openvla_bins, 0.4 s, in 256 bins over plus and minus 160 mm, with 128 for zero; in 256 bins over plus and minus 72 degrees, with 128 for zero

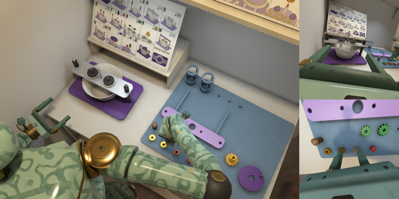R 99 175 1164, 6 40 92, 91 35 -21, 42. L -384 40 1164, 70 -67 25, 72 62 -33, 110. Base. Camera 2025, -4 -44 -90

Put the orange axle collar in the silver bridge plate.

141 156 132 123 123 123 98 128 128 128 128 128 128 255 128 128 128
